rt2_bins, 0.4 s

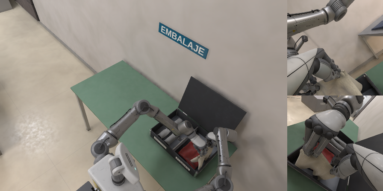R 754 -177 222, 3 -17 -98, 0 99 -17, 0, tips 16 38 135, 25 54 136, 5 55 136, -11 51 132. L 649 -176 223, 6 -42 -91, 1 91 -42, 0, tips 17 -41 135, 26 -52 135, 7 -54 137, -11 -52 132. Base. Camera -144 -363 1603, 47 47 -75, 72 -69 2

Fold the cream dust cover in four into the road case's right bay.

0 128 124 127 122 127 128 255 128 128 128 128 128 128 128 128 128 128 128 128 128 125 127 109 126 128 255 128 128 129 128 128 128 128 128 128 128 128 128 128 128 128
